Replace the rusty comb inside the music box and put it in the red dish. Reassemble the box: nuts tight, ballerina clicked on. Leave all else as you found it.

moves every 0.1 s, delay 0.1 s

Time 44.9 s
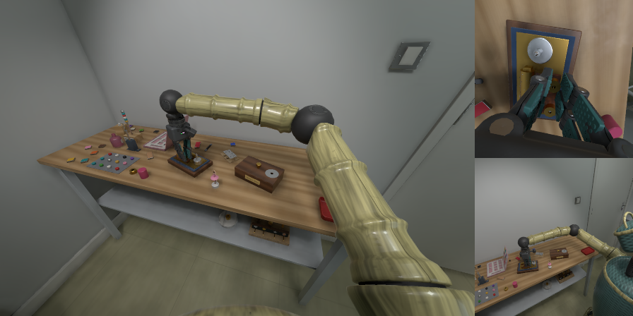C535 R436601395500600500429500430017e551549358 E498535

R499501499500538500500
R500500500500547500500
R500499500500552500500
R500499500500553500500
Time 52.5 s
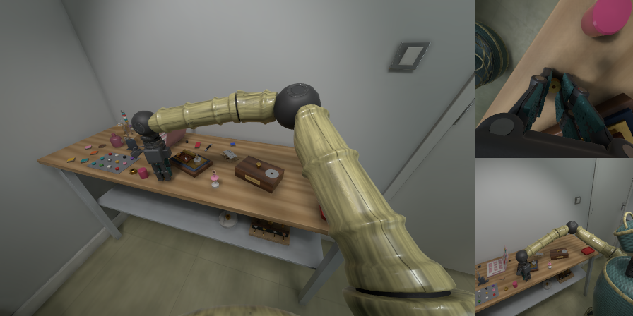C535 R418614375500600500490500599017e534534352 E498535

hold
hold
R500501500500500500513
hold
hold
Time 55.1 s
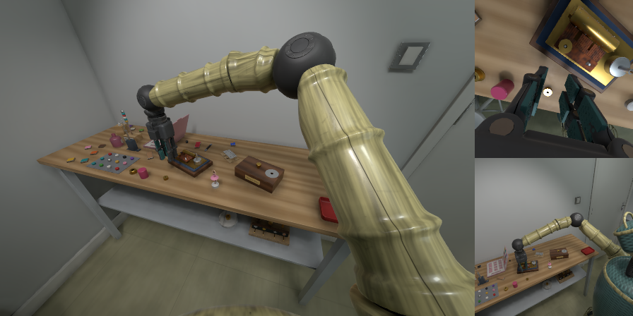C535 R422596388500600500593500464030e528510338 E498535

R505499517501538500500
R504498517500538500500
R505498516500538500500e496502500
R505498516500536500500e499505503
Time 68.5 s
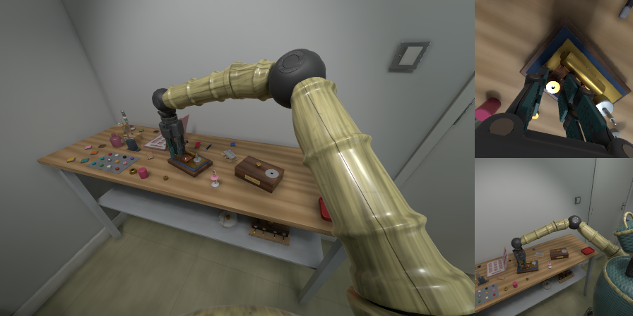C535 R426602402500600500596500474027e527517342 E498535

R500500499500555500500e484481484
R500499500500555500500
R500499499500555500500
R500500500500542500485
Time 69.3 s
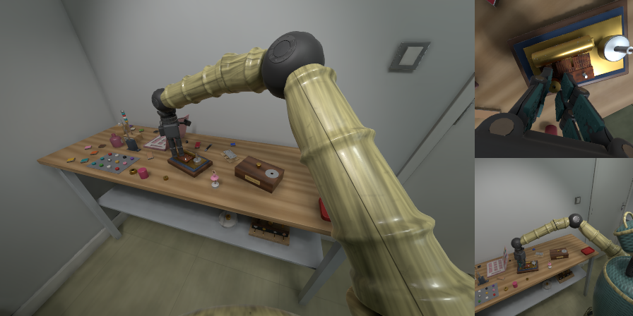C535 R426602402500600500536500407017e522510337 E498535

R500500500500444500494
R501500500500444500500
R501500500500444500500
R501500500500444500500
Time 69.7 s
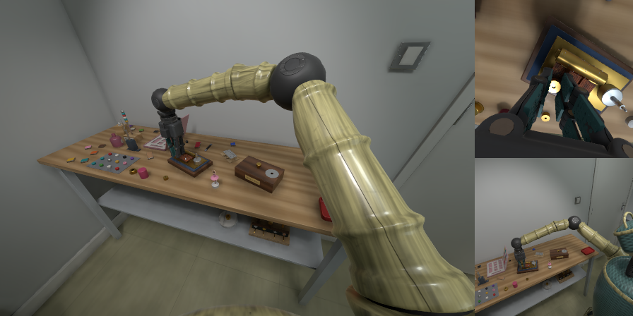C535 R426602402500600500592500461017e528518343 E498535

R500500500499445500500
R500500500499445500500
R500500500500446500500
R501500500500447500500e507513507
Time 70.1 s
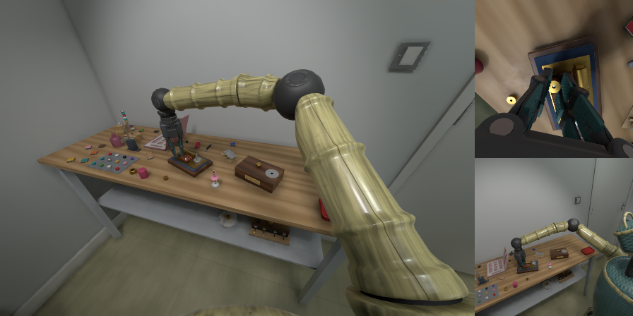C535 R426602402501600500586499551017e532526348 E498535

R501500500500448500500
R500500500500448500500
R500500500499447500500
R500500500499447500500
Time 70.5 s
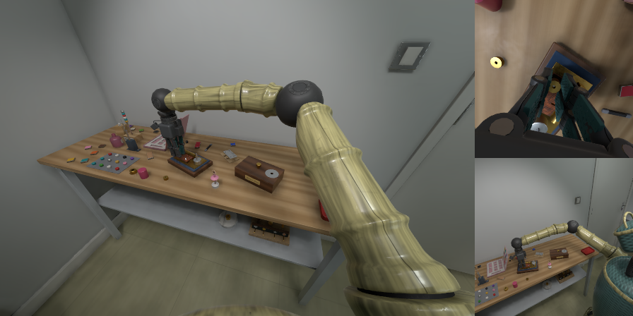C535 R426602402500600501524499597017e535532351 E498535

R500500500500448500500
R500501500500448500500
R500501500500448500500
R500501500500447500500
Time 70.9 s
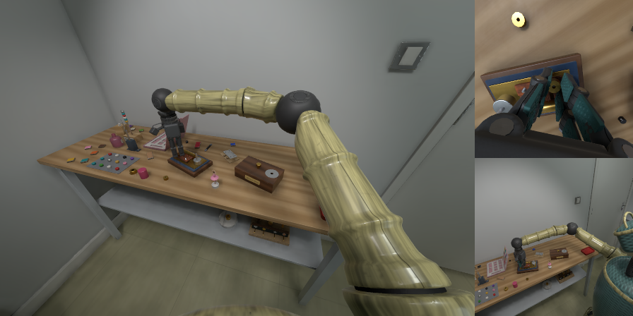C535 R426602402500600501448499586017e536539354 E498535

R500500500499447500500
R500500500499448500500
R500501499500448500500
R500501499500447500500
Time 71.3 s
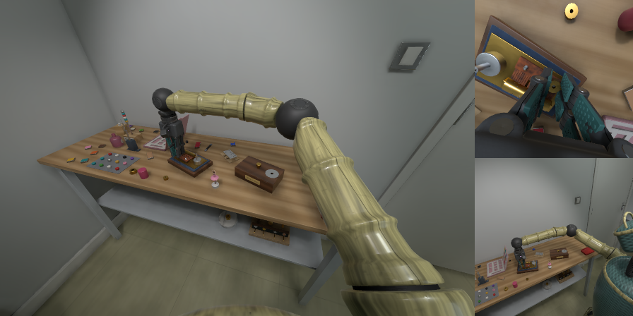C535 R426602402500600500403500523017e537544356 E498535

R500501499500447500500
R500501499500447500500
R500501499500459500500
R500501499500481500500
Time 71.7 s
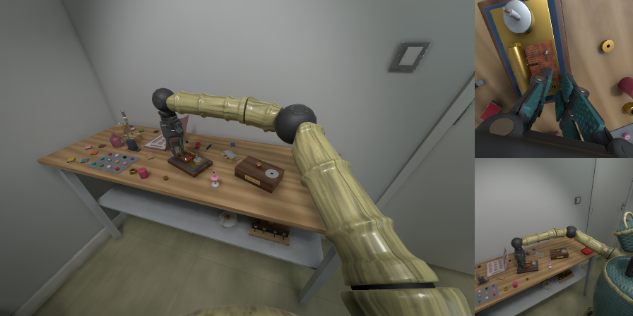C535 R426602402500600500414500448017e538549357 E498535

R500501499500495500500
hold
hold
R500501499500512499510
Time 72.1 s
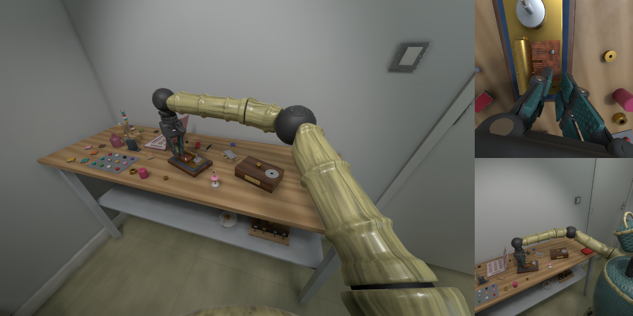C535 R426602402499600500420500440017e538550358 E498535

R500501499500526500500
R500500500500539500500
R500499500500548500500
R499499500500552500500
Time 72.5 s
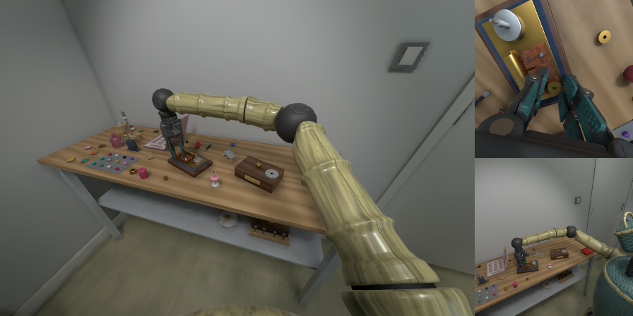C535 R426602402500600500402500480027e538548357 E498535

R500499499500552500500
R501500500500552500500
R500500500500553501500
R499500500500553500500
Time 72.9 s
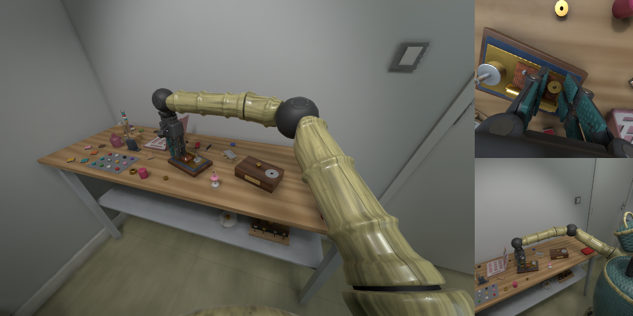C535 R426602402500600500417500556027e537543356 E498535

R500499499500552500500
R500499500500552500500e498484494
R500499500500553500500
R500500500500553500500
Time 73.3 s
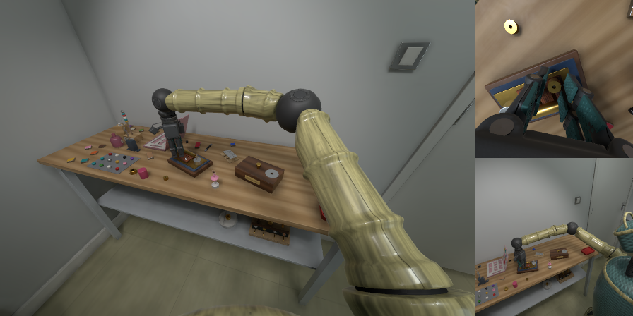C535 R426602402500600500481500598027e536538354 E498535

R500500500500552500500
R501500500501552500500
R500499499501553500500
R499499499500553500500
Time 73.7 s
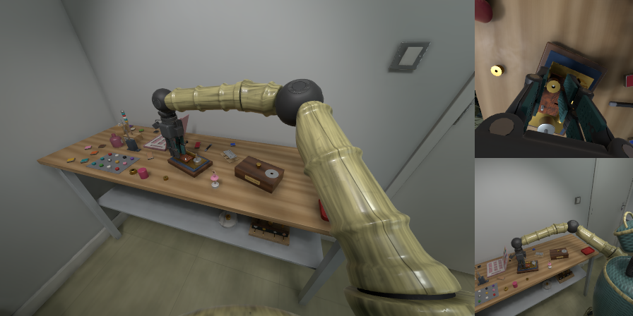C535 R426602402500600500557499582027e534532351 E498535

R499499500500552501500
R500500500500552501500
R501499500500553500500
R500499500500553500500
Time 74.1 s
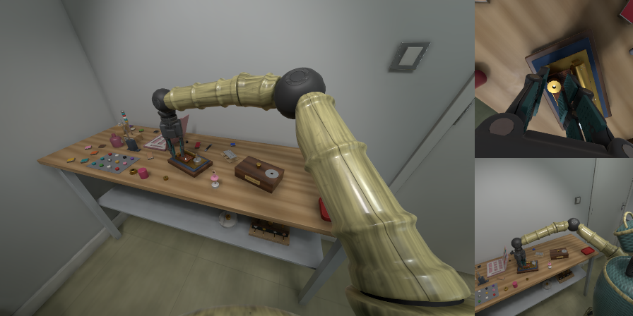C535 R426602402500600500599500517027e532525348 E498535

R499500500500552500500e489482488
R500500500500552500500
R500499500500547500485
R501499500500519500500
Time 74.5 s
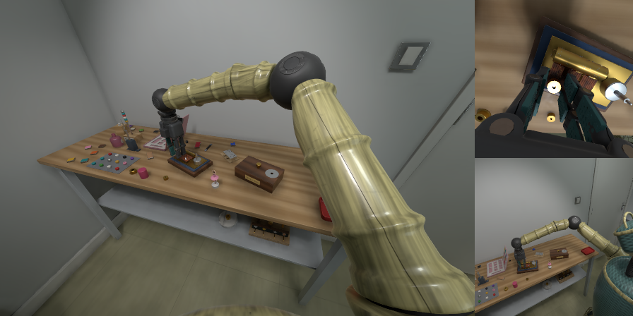C535 R426602402500600500582500443027e528518343 E498535

R500500500500487500500
R500501500500464500500
R500501500500452500500
R500501500500448500494
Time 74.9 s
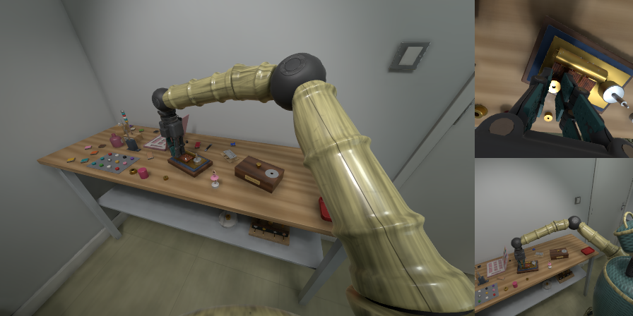C535 R426602402500600500593500464017e529519344 E498535

R500501500500447500500
R500501500500446500500
R500501500500446500500
R500501500500446500500
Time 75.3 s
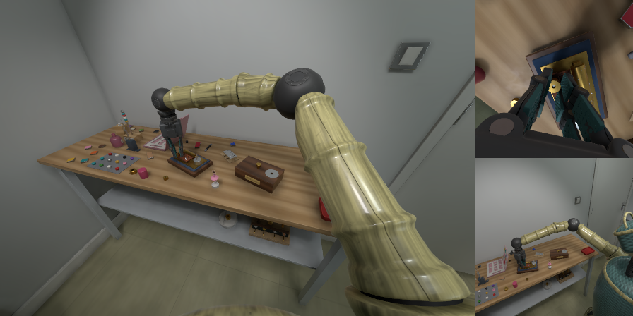C535 R426602402500600500591499541017e532526348 E498535

R500501500500446500500
R500501500499446500500e505515507
R500501500499447500500
R500501500500447500500
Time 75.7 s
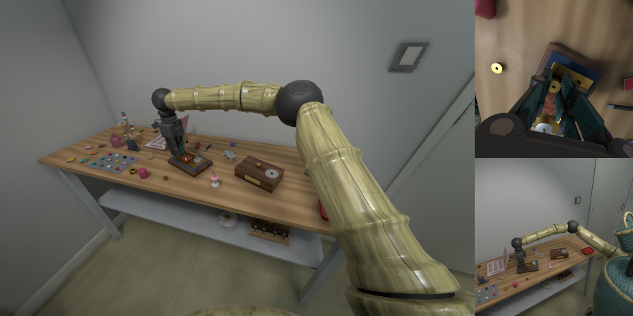C535 R426602402500600500535500594017e535532351 E498535

R500501500500446500500
R500501500500446500500
R500501500500447500500
R500501500499447500500
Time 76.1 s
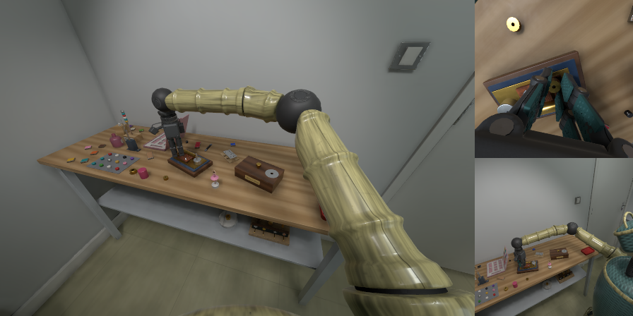C535 R426602402500600501457499590017e536538354 E498535

R500501500499447500500
R500501500500446500500
R500501500500446500500
R500501500500447500500
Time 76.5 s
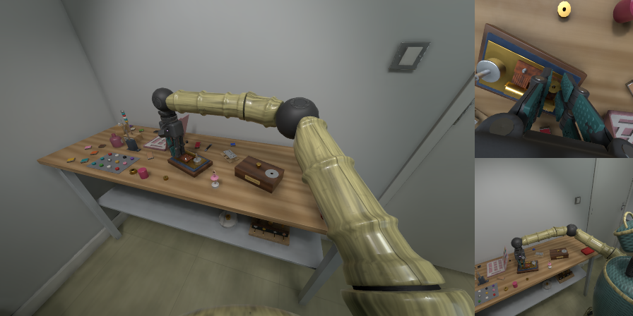C535 R426601402500600500406500533017e537544356 E498535

R500501500500447500500
R500501500500447500500
R500500500500450500500
R500499500500469499500
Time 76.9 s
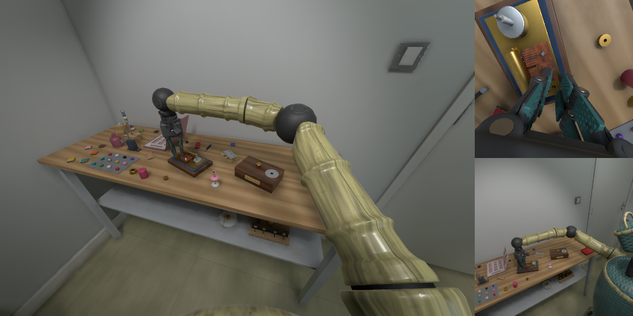C535 R426601402499600500410499457017e538548357 E498535

R500498500500489500500
R500497499
hold
hold
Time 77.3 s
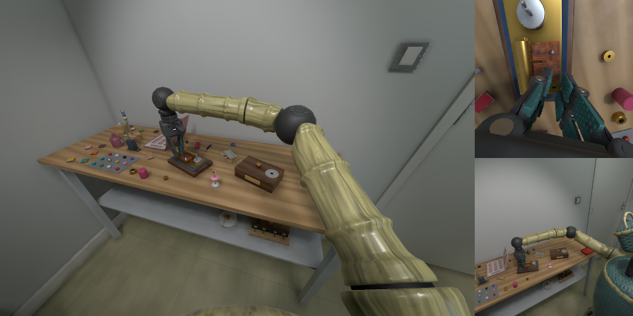C535 R426601402499600500419499441017e538549357 E498535

hold
R500490500500501500500
R500482497500503500500
R503484484501509500500
R506493470501515499500
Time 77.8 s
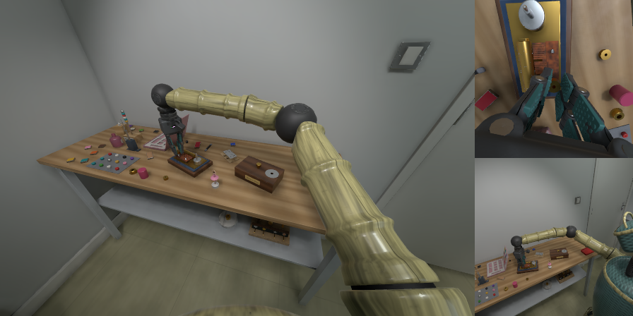C535 R426597401499600499418499442017e538547357 E498535

R509502458500517499500
R509508451499518500500
R509511449499519500500
R509512451499519500500
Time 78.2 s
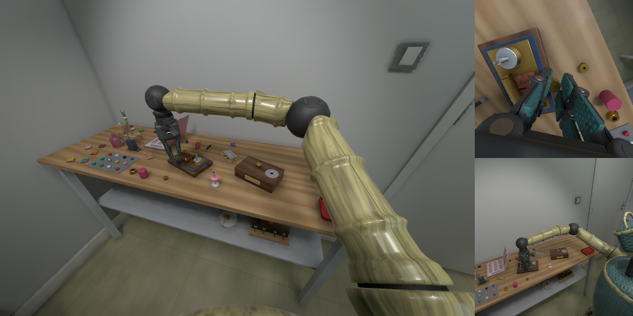C535 R429597385500600501407500464017e546543356 E498535

R508519460499518500500
R506526471498517500500
R503529485498514500500
R501526495499510500500
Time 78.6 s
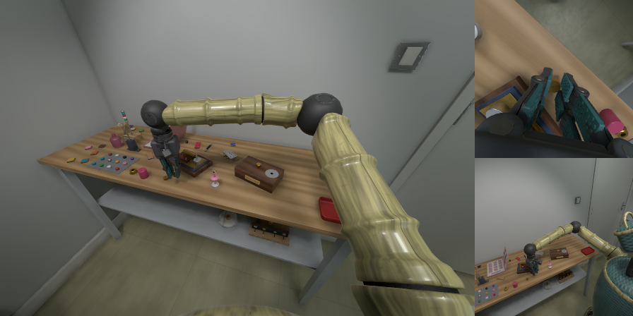C535 R432605367500600501401500490017e552541356 E498535

R500520500
R500514500
R500506500
hold
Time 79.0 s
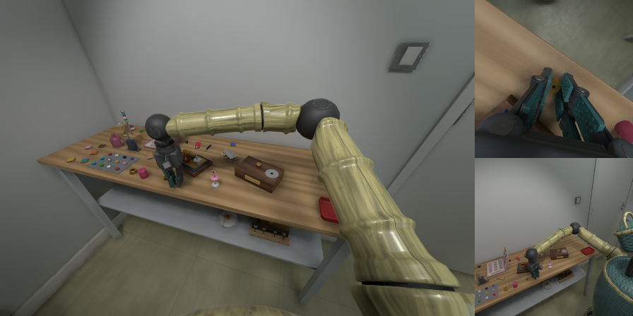C535 R433614366500600500400500499017e552545357 E498535

hold
R500502500500500500513
hold
hold
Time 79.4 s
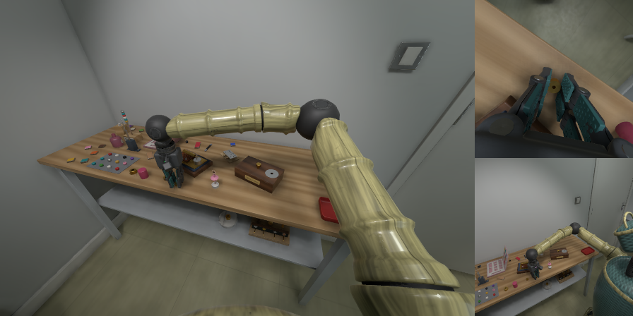C535 R433615366500600500400500499027e552545357 E498535

hold
hold
hold
R499487500500501500500
R499475500500503500516
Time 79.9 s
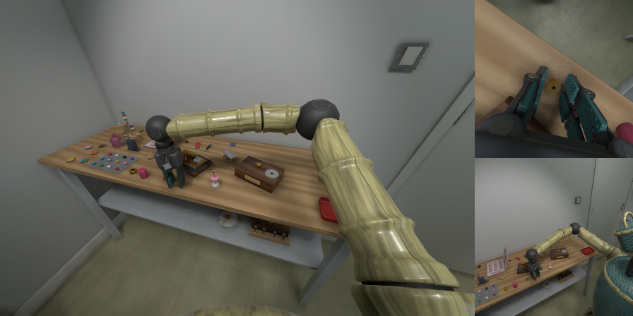C535 R433614366500600500400500499030e552545357 E498535

R500465500500509500500
R500464503500515500530
R498470514500517500500
R497480525500518500517
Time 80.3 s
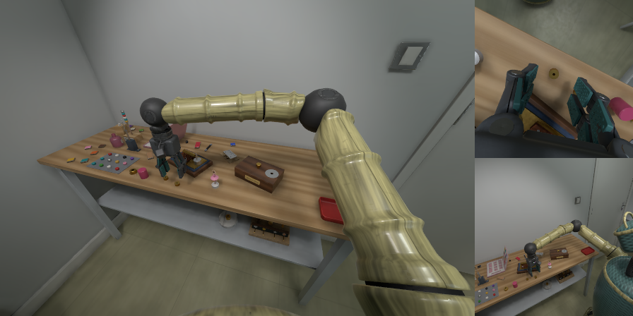C535 R433601367500600500401500512059e552538355 E498535

R496491536500519500500
R495497542500519500518
R494500544501518500500
R495501542501517500511
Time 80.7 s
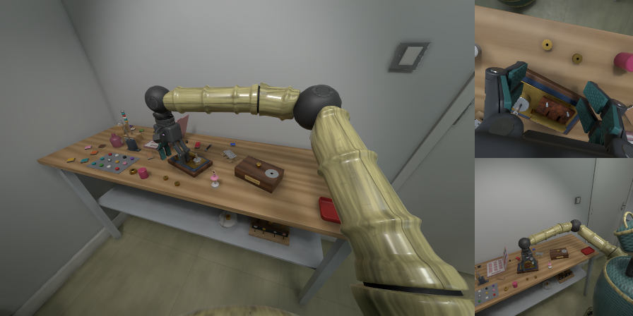C535 R431596384500600499409500542091e548535354 E498535

R497503532501514500500
R498506520501510500500
R498504509501505500500
R499501502
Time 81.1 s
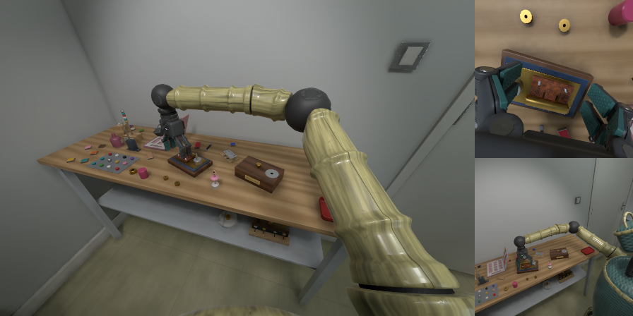C535 R429598396500600499419500558098e543537354 E498535

hold
hold
R500509500500500500497
R500517500500500500495
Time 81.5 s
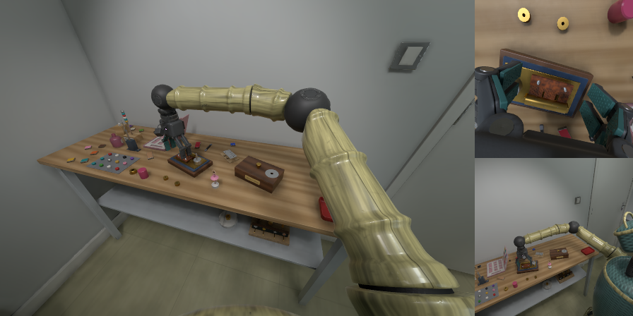C535 R429598396500600500419500559098e542537354 E498535

R500519500
R501516500
R501513500
R500510500
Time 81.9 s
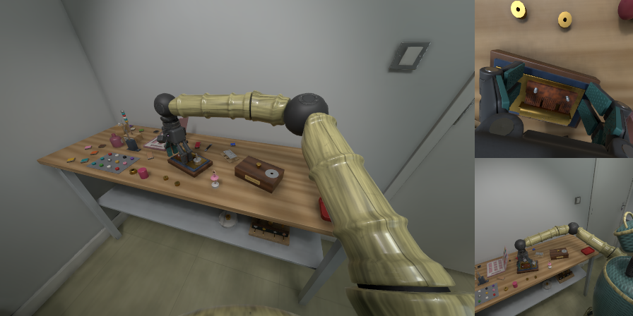C535 R429606396500600500419500559093e543541355 E498535

R499506500
hold
hold
R500499500500499500477
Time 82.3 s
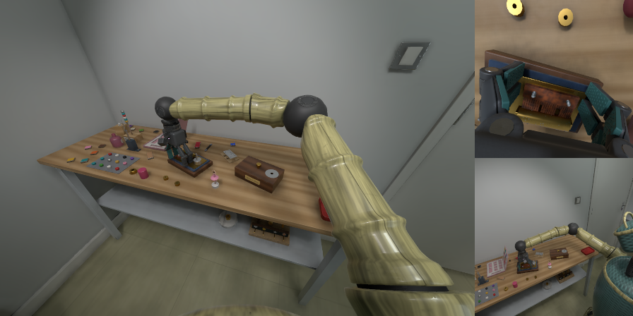C535 R429608396500600500419500559093e543542356 E498535

hold
hold
hold
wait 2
R500495500
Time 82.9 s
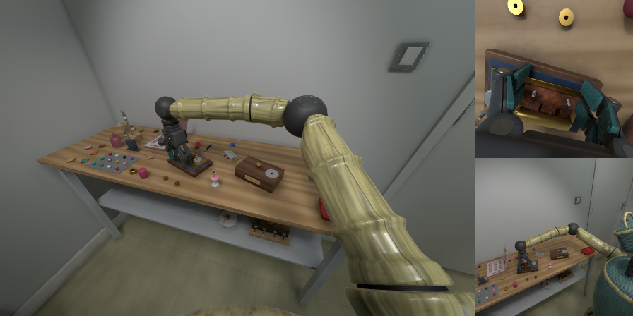C535 R429608396500600500418500558079e543542356 E498535

R500489500
R500485499
R500482499
R500473500
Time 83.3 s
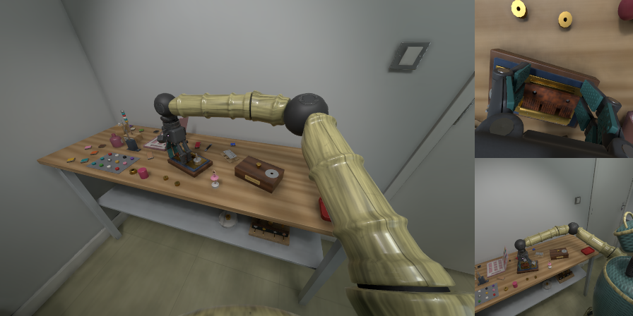C535 R429604396500600500418500558079e543540355 E498535

R503465499500499500500
R518469492500497500500
R535479486500497500500
R546489483500497500500
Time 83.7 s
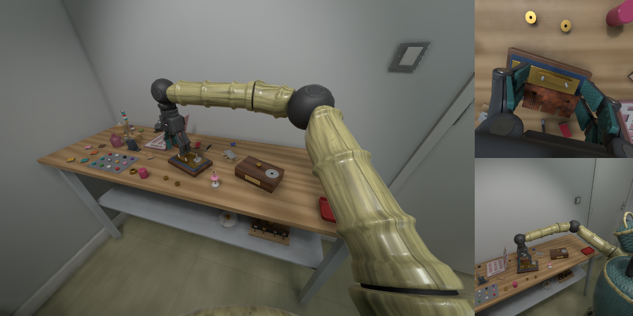C535 R433592395500600500417500556079e546534353 E498535

R550497482500497500500
R550500481499497500500
R551500481499497499500
R551500480499497499500
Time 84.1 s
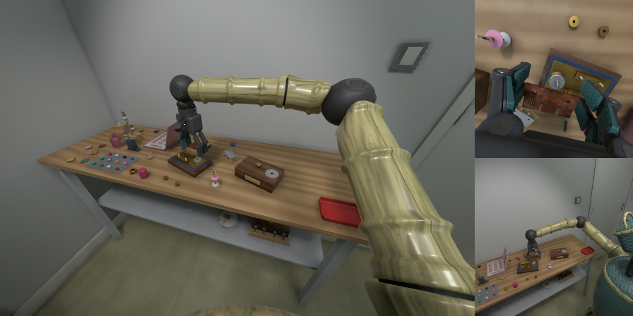C535 R453589387499600501415499553079e568531351 E498535

R551501480499497499500
R551501481499497499500
R551500481499497500500
R551500480499497500500
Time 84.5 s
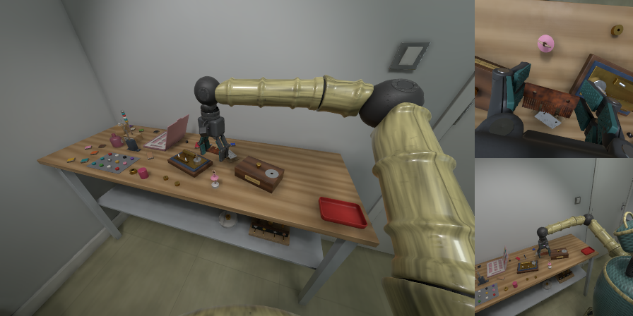C535 R475589379500600501413499549079e591531345 E498535

R551500480499497499500
R551501480499497499500
R550501480499497499500e548510476
R551500480500497499500
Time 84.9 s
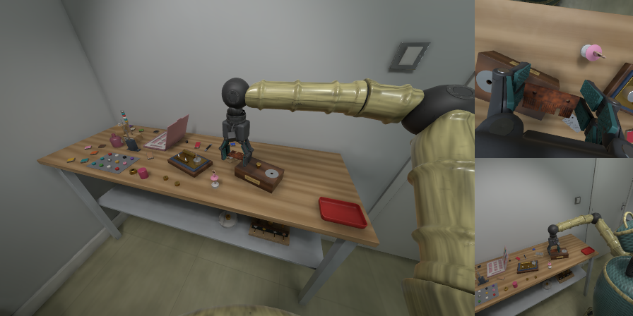C535 R497589371499600500410499544079e613533336 E498535

R551500481500497499500
R550500481499497500500
R550500480499497500500
R551501480499497499500
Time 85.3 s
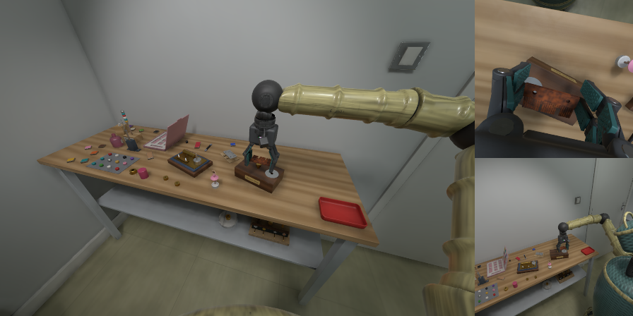C535 R519589362499600501408499540079e633537323 E498535

R551500480499497499500e541518463
R550500481500497499500e540520461
R550501481500497499500e538520459
R550500480499497499500
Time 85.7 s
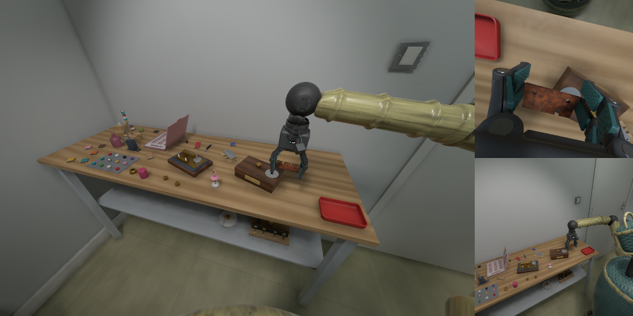C535 R541589354500600501407499536079e651544307 E498535

R550500480499497500500
R551500480499497500500
R551501480500497499500
R549505481500496499500
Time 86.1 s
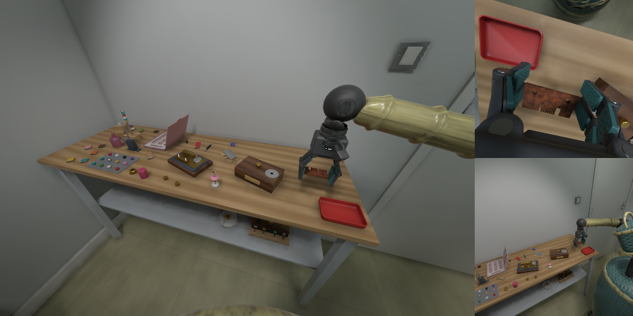C535 R563589346499600500405499532079e666553287 E498535

R544510483500496499500
R529516489
R513520495499499499500
R503514499499499499500
